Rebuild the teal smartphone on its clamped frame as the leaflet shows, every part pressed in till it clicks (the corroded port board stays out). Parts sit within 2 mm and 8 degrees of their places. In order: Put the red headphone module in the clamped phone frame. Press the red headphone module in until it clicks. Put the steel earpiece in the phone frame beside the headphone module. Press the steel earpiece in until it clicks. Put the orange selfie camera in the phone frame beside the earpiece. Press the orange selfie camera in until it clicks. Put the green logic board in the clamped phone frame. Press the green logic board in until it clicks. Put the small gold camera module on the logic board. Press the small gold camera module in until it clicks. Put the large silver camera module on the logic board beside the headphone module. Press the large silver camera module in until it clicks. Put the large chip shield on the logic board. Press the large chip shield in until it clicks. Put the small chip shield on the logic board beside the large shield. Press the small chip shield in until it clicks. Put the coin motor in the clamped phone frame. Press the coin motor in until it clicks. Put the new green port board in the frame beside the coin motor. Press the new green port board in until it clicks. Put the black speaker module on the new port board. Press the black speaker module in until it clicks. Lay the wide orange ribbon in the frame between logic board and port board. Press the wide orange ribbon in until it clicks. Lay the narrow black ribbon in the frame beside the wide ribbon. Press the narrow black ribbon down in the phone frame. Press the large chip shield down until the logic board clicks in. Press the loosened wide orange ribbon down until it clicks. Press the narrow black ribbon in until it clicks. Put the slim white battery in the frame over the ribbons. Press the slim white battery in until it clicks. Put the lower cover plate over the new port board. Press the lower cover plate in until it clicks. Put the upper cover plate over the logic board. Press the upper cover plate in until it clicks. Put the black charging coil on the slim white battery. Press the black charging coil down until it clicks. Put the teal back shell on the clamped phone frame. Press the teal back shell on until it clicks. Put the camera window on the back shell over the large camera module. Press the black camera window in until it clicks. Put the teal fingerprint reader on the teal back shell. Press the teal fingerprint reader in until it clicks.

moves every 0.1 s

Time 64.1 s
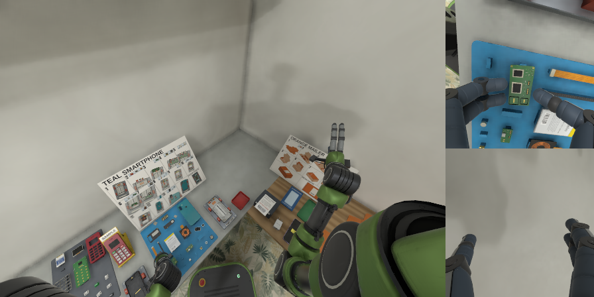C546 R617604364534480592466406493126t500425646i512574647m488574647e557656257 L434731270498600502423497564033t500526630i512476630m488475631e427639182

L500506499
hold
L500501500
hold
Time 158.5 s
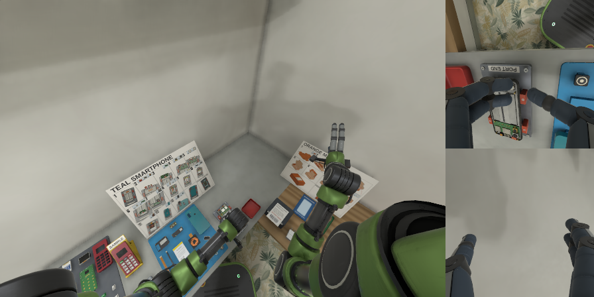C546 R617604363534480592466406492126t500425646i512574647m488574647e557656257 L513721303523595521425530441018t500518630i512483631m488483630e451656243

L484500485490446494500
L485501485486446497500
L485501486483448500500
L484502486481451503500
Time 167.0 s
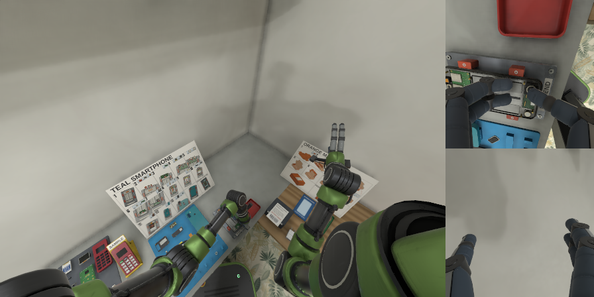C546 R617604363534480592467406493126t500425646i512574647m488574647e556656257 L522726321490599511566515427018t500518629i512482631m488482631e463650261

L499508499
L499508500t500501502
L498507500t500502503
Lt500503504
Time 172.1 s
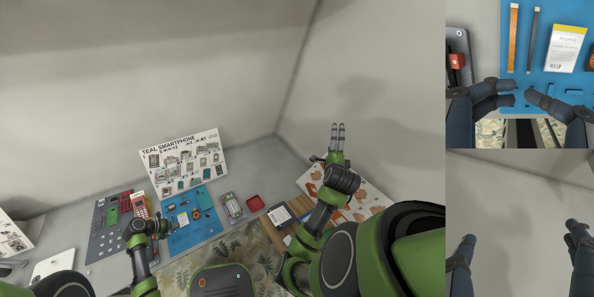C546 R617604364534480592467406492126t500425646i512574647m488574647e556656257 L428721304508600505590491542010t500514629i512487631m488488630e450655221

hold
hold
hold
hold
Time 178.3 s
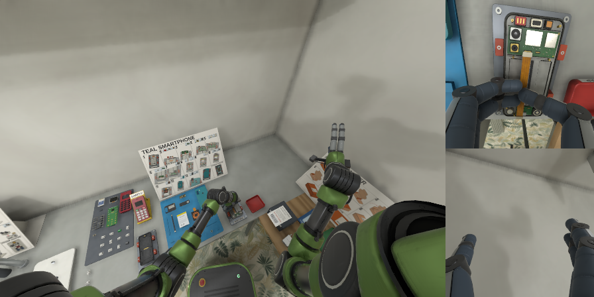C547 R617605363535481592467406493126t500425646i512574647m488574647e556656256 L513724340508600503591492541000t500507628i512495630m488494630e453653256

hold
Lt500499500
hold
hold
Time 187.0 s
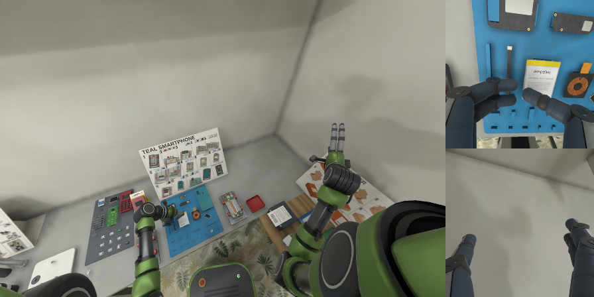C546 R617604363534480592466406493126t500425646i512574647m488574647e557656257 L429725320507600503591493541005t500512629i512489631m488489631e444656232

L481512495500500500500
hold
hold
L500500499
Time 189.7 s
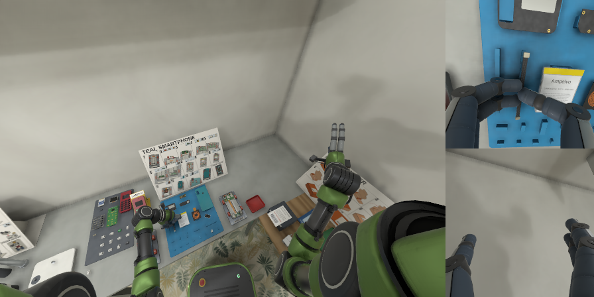C546 R617604363534480592466406493126t500425646i512574647m488574647e557656257 L426730319506600503591493541000t500506628i512494630m488494630e443656234

L500488499
L500492499
hold
hold
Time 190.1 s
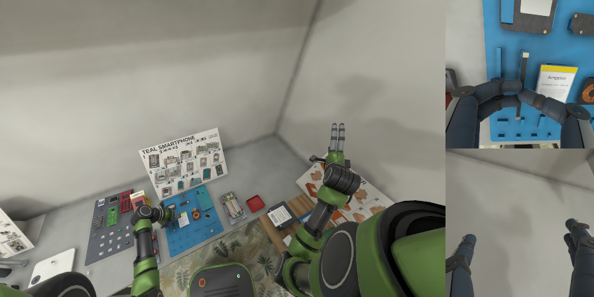C546 R617604363534480592466406493126t500425646i512574647m488574647e557656257 L426728319506600503591493541000t500506628i512494630m488494630e443656234

hold
L512489503
L527481507
L547481512
L563489515500499499500
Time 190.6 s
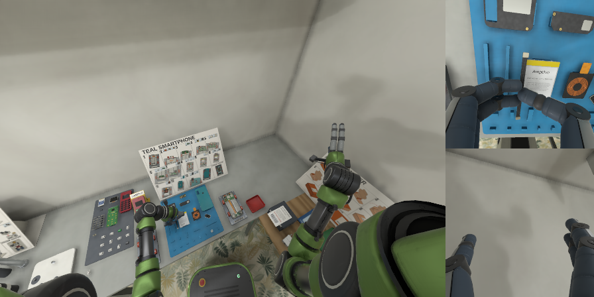C546 R617604363534480592466406493126t500425646i512574647m488574647e557656257 L434723321506600503591493541000t500506628i512494630m488494630e444656232

L572496518
L576498519501500498500
L577499520501500498500
L577499520
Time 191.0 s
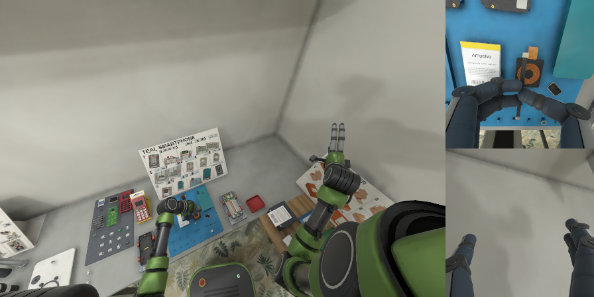C546 R617604363535480592466406493126t500425646i512574647m488574647e557656257 L459722328507600503591493542000t500506628i512494630m488494630e442656233

L577500519501500498500
L577499519
L577499519501500498500
L577499520501499497500
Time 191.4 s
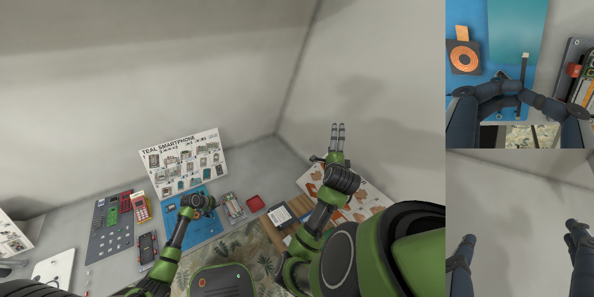C546 R617604363535480592467406493126t500425646i512574647m488574647e557656257 L485722334507600503591492541000t500506628i512494630m488494630e444656242

L577499520
L574500519
L563502516501500498500
L548505512
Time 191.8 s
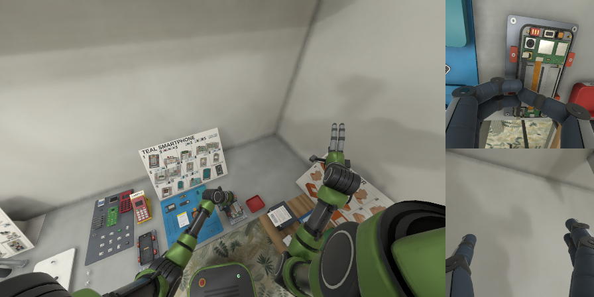C547 R617604363535481592467406493126t500425646i512574647m488574647e557656256 L510723341509600504590490542000t500506628i512494630m488494630e452654254

L528504507
hold
L503500500
hold
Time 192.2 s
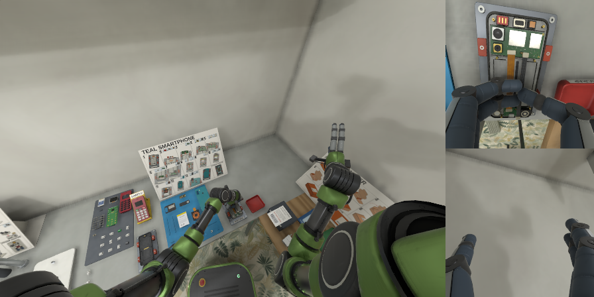C547 R617604363534480592467406493126t500425646i512574647m488574647e556656256 L517724343510599504590489542000t500506628i512494630m488494630e455652258

hold
hold
L499503499
L498507499
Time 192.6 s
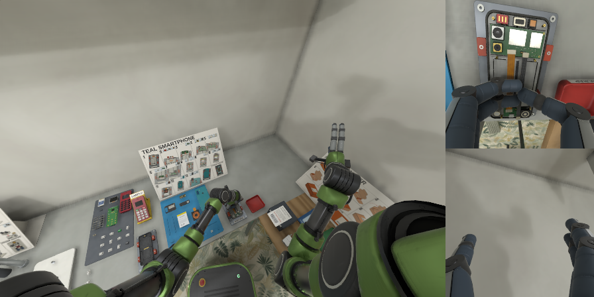C547 R617604363534480592467406493126t500425646i512574647m488574647e557656256 L517725342510599504590489542000t500506628i512494630m488494630e455652258

L498508499
L499506500501500500500
L499504500
L500503499
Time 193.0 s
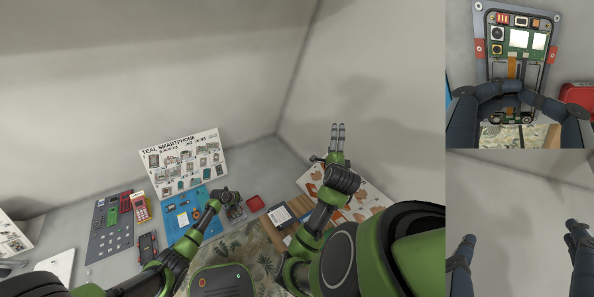C547 R617604363534480592467406493126t500425646i512574647m488574647e557656256 L517727343510599505590489542000t500506628i512494630m488494630e455652259

hold
hold
Lt500501500i500499500m500499500
L499499499t500504501i500497501m500497501
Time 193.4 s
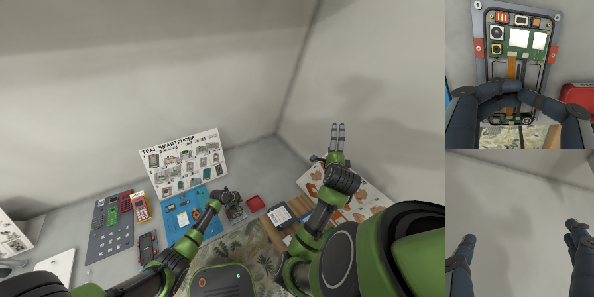C546 R617604363534480592467406493126t500425646i512574647m488574647e557656256 L517727343510599505590489542000t500506628i512494630m488494630e455652259

Lt500506502i500495501m500495501
Lt500506501i500494501m500495501
Lm500495500
Li500496500
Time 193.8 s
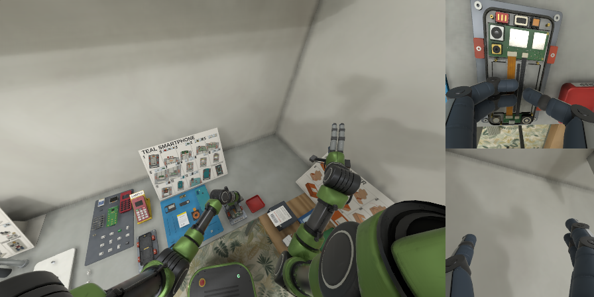C546 R617604363534480592467406493126t500425646i512574647m488574647e557656256 L517727343510599505590489542006t500513629i512489630m488489630e455652259

hold
L499499499t500501500i500496501m500496501
L499494499i500496501
L499489499t500501500
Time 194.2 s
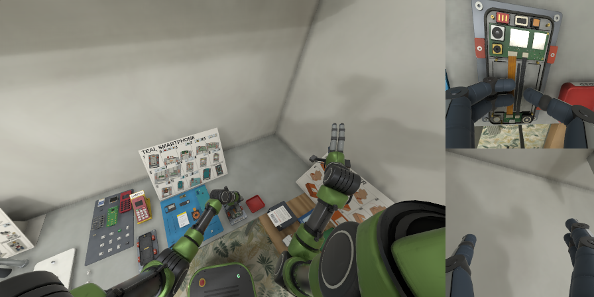C547 R617604363534480592467406493126t500425646i512574647m488574647e557656256 L517726342510599505590489542011t500514629i512486631m488486631e455652259

Li500499500m500499500
L499494499i500502500m500501500
Lm500502500
hold
hold
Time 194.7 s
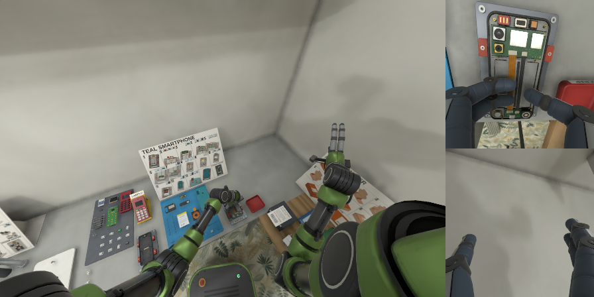C547 R617604363534480592467406493126t500425646i512574647m488574647e557656256 L517725342510599505590489542010t500514629i512487631m488487631e455652258

L500499499
hold
hold
L500498499
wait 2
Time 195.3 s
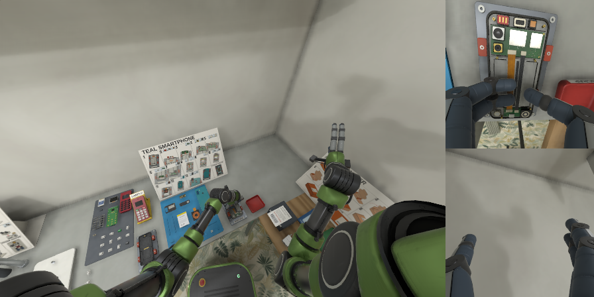C546 R617604363534480592467406493126t500425646i512574647m488574647e557656256 L517724342510599505590489542010t500514629i512487631m488487631e455652258

hold
L497502498493500513500
L494504496488500525500
L494504497489500524500
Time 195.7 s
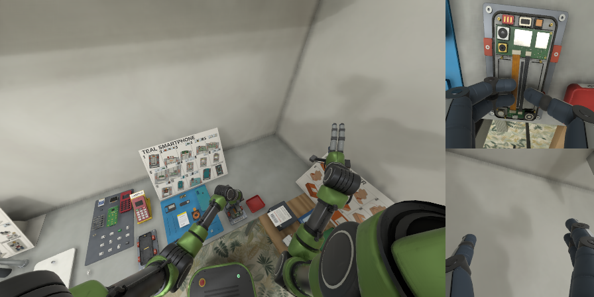C546 R617604363535480592466406493126t500425646i512574647m488574647e557656257 L516725342494600497591507542010t500514629i512487631m488487631e459651262

L495505498
L497506499
L498505499
L499505498
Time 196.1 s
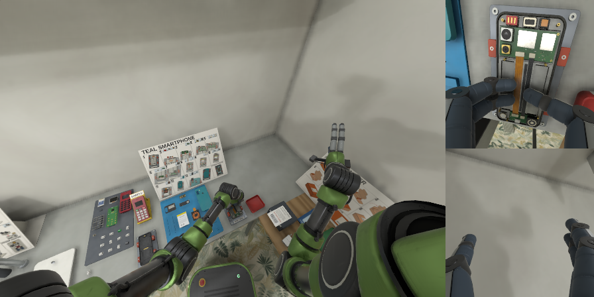C546 R617604363534480592467406493126t500425646i512574647m488574647e556656256 L515727342486599494590515542009t500513628i512487631m488487631e462648266

L498506498
hold
Lt500502503
L498504498t500503503
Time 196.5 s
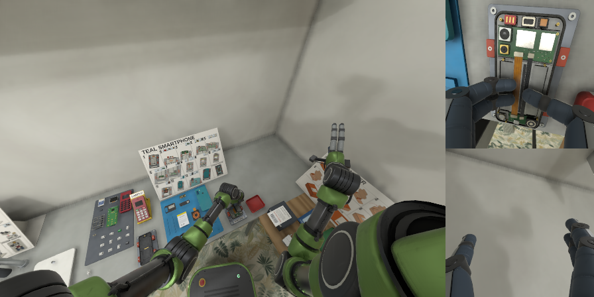C546 R617605363534480592467406493126t500425646i512574647m488574647e556656257 L515727342486599494590515542008t500512627i512487631m488487631e462648267

hold
Lt500504504
Lt500505505
hold
L497506497t500506505
L497507497
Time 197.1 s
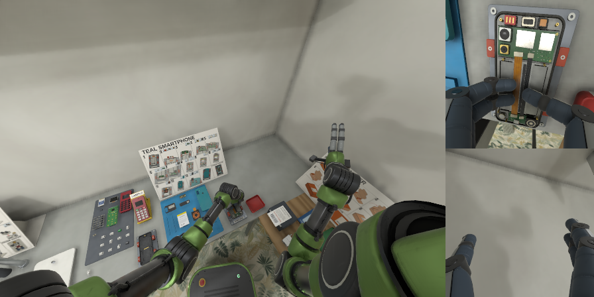C546 R617604363534480592467406493126t500425646i512574647m488574647e557656257 L515727342487599494590515542008t500512628i512487631m488487631e462648267

Lt500507505
hold
Lt500508505
hold
L497507497t500509506
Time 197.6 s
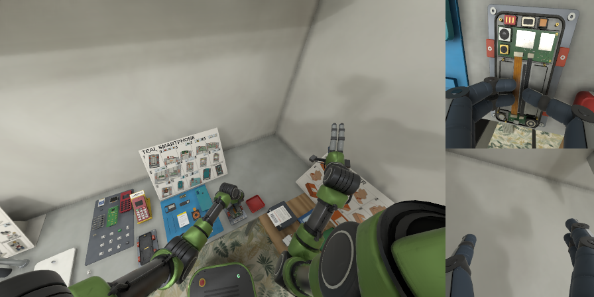C546 R617604364534480592467406493126t500425646i512574647m488574647e557656257 L515727342487599494590515542008t500512628i512487631m488487631e462648267

Lt500510506
L497509497
L497510497t500510506
hold
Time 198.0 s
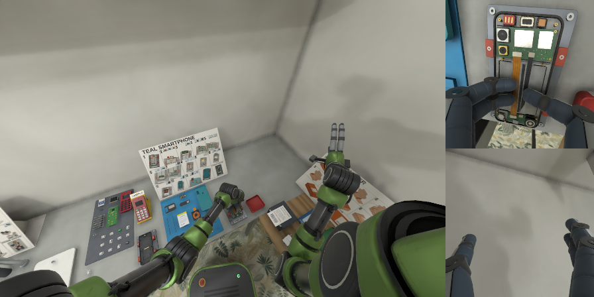C546 R617604364534480592467406492126t500425646i512574647m488574647e557656257 L516727343487599495590514542008t500512628i512487631m488487631e462648268

L496510497t500511507
hold
Lt500512508
Lt500513508
Lt500513509
L496504497t500514509
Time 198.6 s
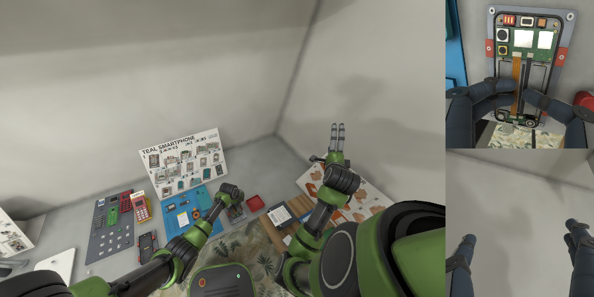C546 R617604364534480592467406492126t500425646i512574647m488574647e557656257 L516727343487599494590514542008t500512628i512487631m488487631e462648268

L496493497
L499488497501500497500t500522507i500493500m500493500
L506489499505499489500t500522505
L509492500507499486500t500513501
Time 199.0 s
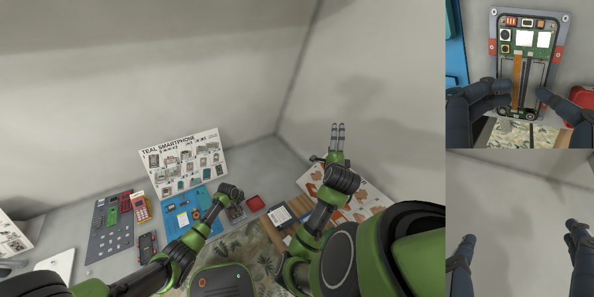C547 R617604363534481592467406493126t500425646i512574647m488574647e557656256 L516724341493600497590507542034t500533635i512482631m488482631e460649264

L507495499t500496497
Lt500489495
Lt500489495
L499499500500500499500t500493497
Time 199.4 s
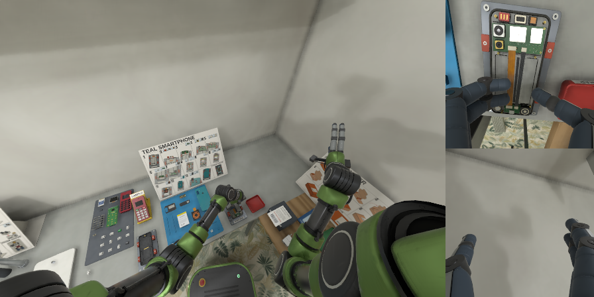C546 R617604363534480592467406493126t500425646i512574647m488574647e557656257 L518723342499600500590500543026t500523630i512480631m488480631e458651261

hold
L499499499
L499500500
L496500506499500503500
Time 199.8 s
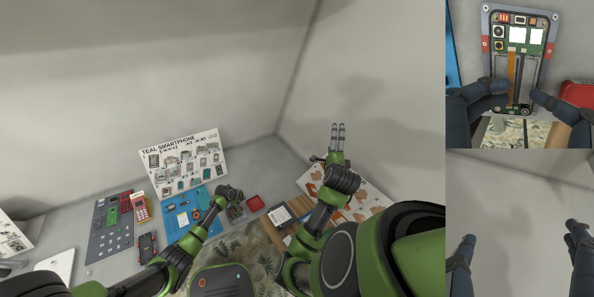C547 R617604363534480592467406493126t500425646i512574647m488574647e557656256 L518723342500600500590500543024t500521630i512480631m488480631e458651261

L492501515498501505500
L490501522497500507500
L489503524496500508500
L489504524496500508500
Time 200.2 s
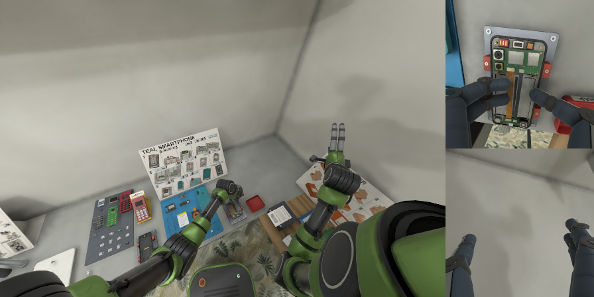C547 R617604363534481592467406493126t500425646i512574647m488574647e557656256 L514724349492600496590509542024t500521630i512480631m488480631e461648269

L489504522496500507500
L492505515498500505500
L495506507
L498505501
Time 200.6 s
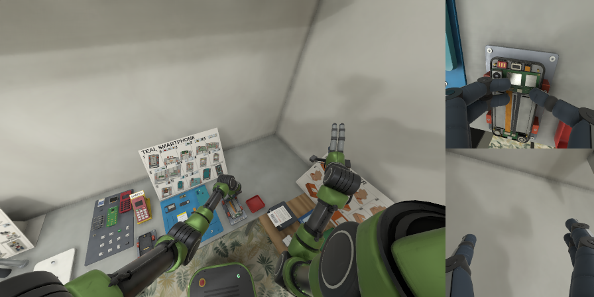C547 R617604363534481592467406493126t500425646i512574647m488574647e556656256 L512726354486599493589515542024t500521630i512480631m488480631e465643277

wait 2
L499501498
Lt500501500
hold
L499497497
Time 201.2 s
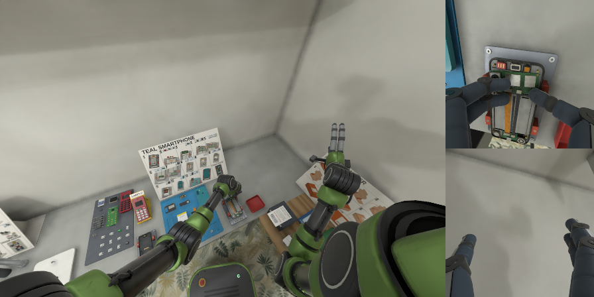C547 R617604363534480592467406493126t500425646i512574647m488574647e557656256 L512726354486599494589515542023t500520629i512480631m488480631e465643277

L501494498
L508491500t500501501
L516491503
L515493503
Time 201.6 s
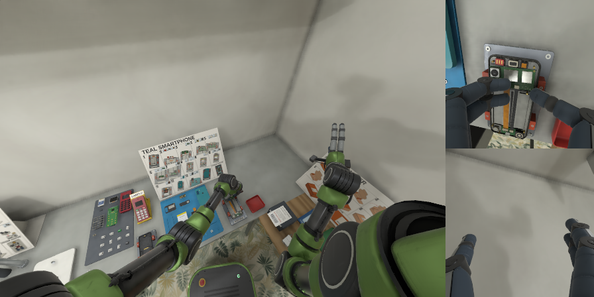C547 R617604363534480592467406493126t500425646i512574647m488574647e557656256 L515724355486599494589515542024t500522630i512480631m488480631e466642278

hold
Lt500499500
hold
hold
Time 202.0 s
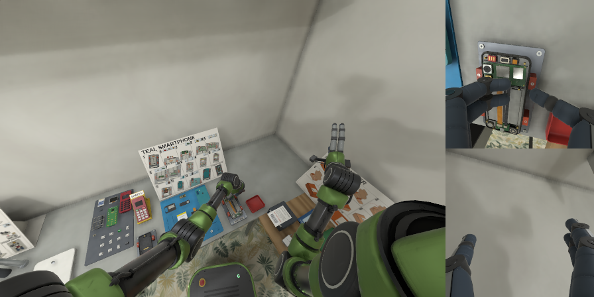C547 R617604363534480592467406493126t500425646i512574647m488574647e556656256 L517724355486599494589515542024t500521630i512480631m488480631e467641279

hold
hold
L499500499
L498500499
hold
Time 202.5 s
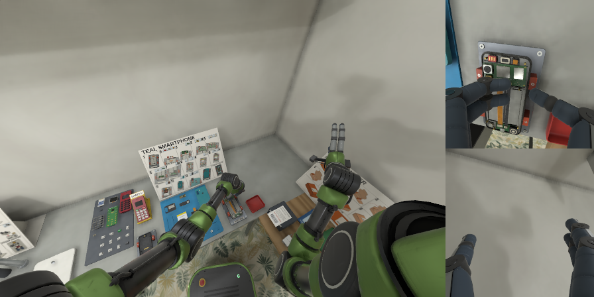C547 R617604363534480592467406493126t500425646i512574647m488574647e556656256 L516724355486599494589515542024t500521630i512480631m488480631e467641279

hold
hold
L486498497
L473497494
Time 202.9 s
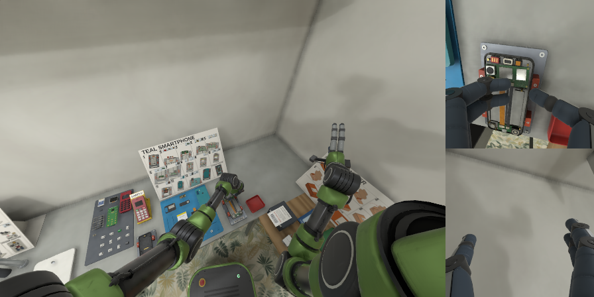C547 R617604363534480592467406493126t500425646i512574647m488574647e556656256 L514724355486599493589516542024t500521630i512480631m488480631e467642278

L462497492
L460498492
L465500493
L472502494
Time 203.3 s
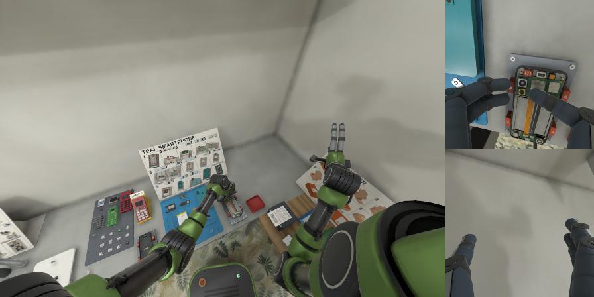C546 R617604363534480592466406493126t500425646i512574647m488574647e557656256 L502723353486599494589515542024t500521630i512480631m488480631e460647272

L482503496
L491504498
L497504499
L499504499
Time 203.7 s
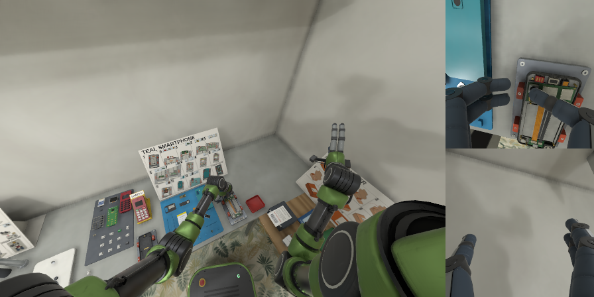C547 R617604363534480592467406493126t500425646i512574647m488574647e557656256 L499725352486599494589515542023t500521630i512480631m488480631e457648270

hold
Lt500501500
hold
L498501500
hold
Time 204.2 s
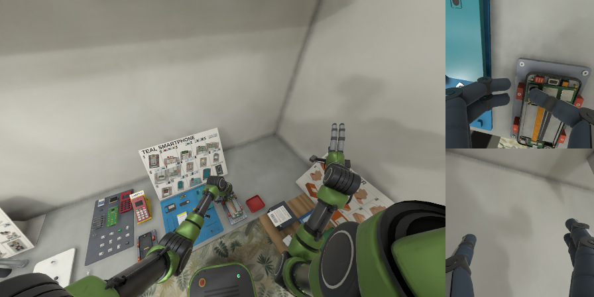C546 R617604363534480592467406493126t500425646i512574647m488574647e557656256 L499725352486599494589515542023t500520629i512480631m488480631e458648271

L499501501t500502501
L499501500
hold
L499499499t500502502
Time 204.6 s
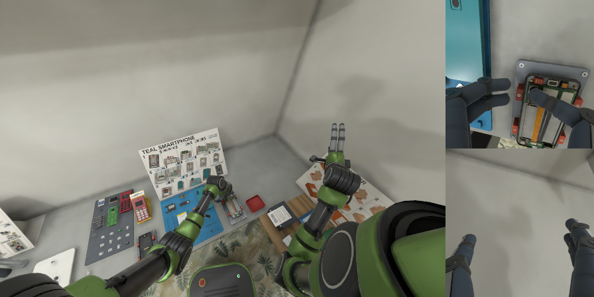C546 R617604363534480592467406493126t500425646i512574647m488574647e557656256 L499725353486599494589515542023t500520629i512480631m488480631e458647271

L499497499
L499495499t500502502
L502493498
L519494494
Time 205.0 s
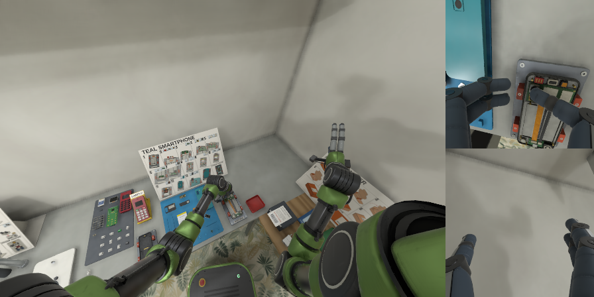C547 R617604363534480592467406493126t500425646i512574647m488574647e557656256 L499724353486599494589515542025t500522631i512480631m488480631e458648271

L535496490t500499499
L533498491
hold
L506499497
